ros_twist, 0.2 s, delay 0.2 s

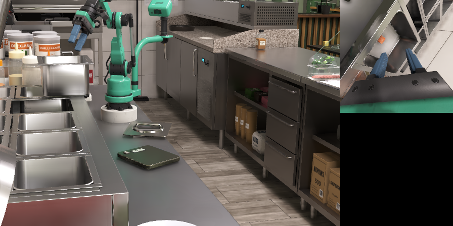R 138 -414 350, 1 -60 -80, 19 -79 59, 39. Camera 1212 -1670 543, -49 84 -24, 86 51 2

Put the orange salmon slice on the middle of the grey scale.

twist: {linear: {x: -0.005, y: -0.030, z: -0.073}, angular: {x: 0.27, y: 0.51, z: 0.38}}
gripper: {position: 0.039}
